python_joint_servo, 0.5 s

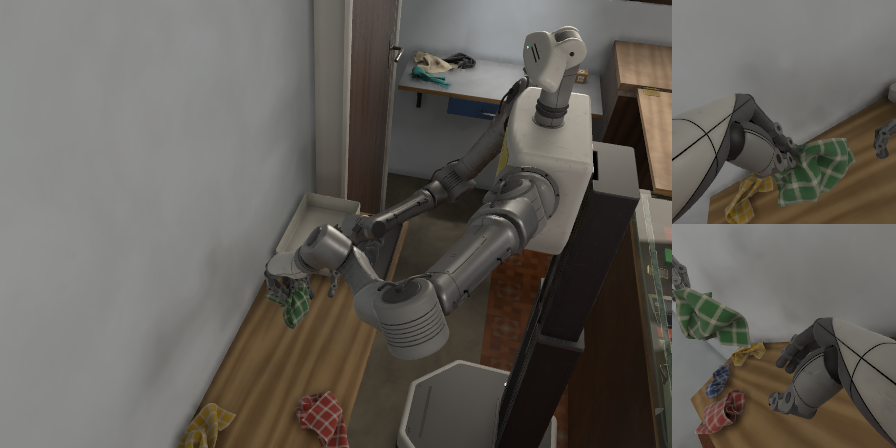R joints 22 15 -52 91 57 -24 43, 529 156 136, -29 87 -39, 95 31 -1, 36, tips 14 25 134, 25 76 135, 7 77 135, -11 77 131. L joints 61 87 -88 133 31 -48 89, 557 318 314, 0 -11 -99, -100 0 0, 0, tips 17 -42 135, 26 -54 136, 6 -54 136, -12 -52 131. Torso joints 906. Base. Camera 178 1222 1371, 21 -72 -66, -96 -29 1
right.servo_j([0.387, 0.253, -0.901, 1.583, 0.995, -0.416, 0.756])
right.gripper.move(0.036)
right.move_thumb(0.014, 0.025, 0.134)
right.move_index(0.025, 0.076, 0.135)
right.move_middle(0.007, 0.077, 0.135)
right.move_ring(-0.011, 0.077, 0.131)
left.servo_j([1.064, 1.521, -1.529, 2.314, 0.547, -0.831, 1.555])
left.gripper.move(0.000)
left.move_thumb(0.017, -0.042, 0.135)
left.move_index(0.026, -0.054, 0.136)
left.move_middle(0.006, -0.054, 0.136)
left.move_ring(-0.012, -0.052, 0.131)
torso.move(0.906)
base.move(0.000, 0.000, 0.000)

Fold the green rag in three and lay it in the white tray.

right.servo_j([0.458, 0.287, -0.925, 1.538, 1.467, -0.341, 0.595])
left.servo_j([1.091, 1.551, -1.539, 2.318, 0.609, -0.747, 1.424])
left.move_thumb(0.020, -0.068, 0.124)
left.move_index(0.022, -0.040, 0.130)
left.move_middle(0.006, -0.047, 0.132)
